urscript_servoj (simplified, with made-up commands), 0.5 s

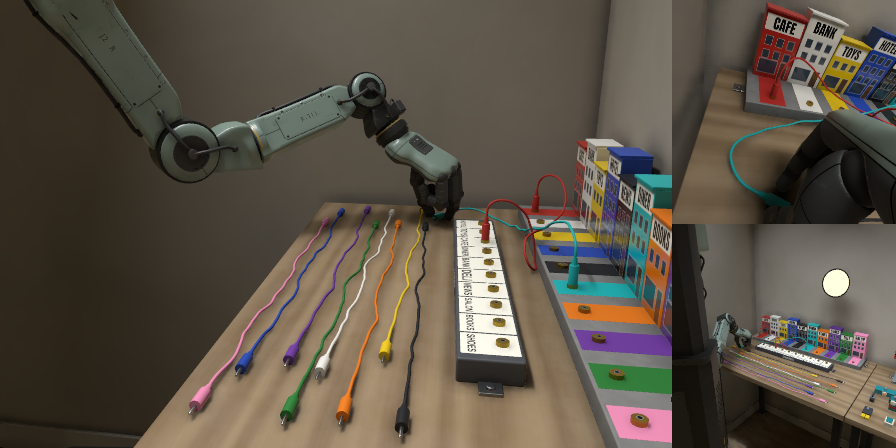R joints 2 24 84 -26 -79 66, 741 -97 19, 24 11 -96, 43 -90 0, 8, tips 20 37 148, 21 76 150, 8 52 89, -13 48 79. Torso joints 541. Base. Camera 12 -1022 330, 46 84 -28, 88 -48 -1
servoj([0.0364, 0.4272, 1.4683, -0.4624, -1.3764, 1.1516])
rq_move(237)
set_thumb([0.020, 0.037, 0.148])
set_index([0.021, 0.076, 0.150])
set_middle([0.008, 0.052, 0.089])
set_ring([-0.013, 0.048, 0.079])
set_torso([0.541])
set_base([0.000, 0.000, 0.0000])

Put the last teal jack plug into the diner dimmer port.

servoj([0.0362, 0.4276, 1.4687, -0.4630, -1.3797, 1.1500])
rq_move(255)
set_thumb([0.020, 0.043, 0.149])
set_index([0.022, 0.067, 0.151])
set_ring([-0.013, 0.049, 0.079])
set_base([0.000, 0.000, -0.0001])
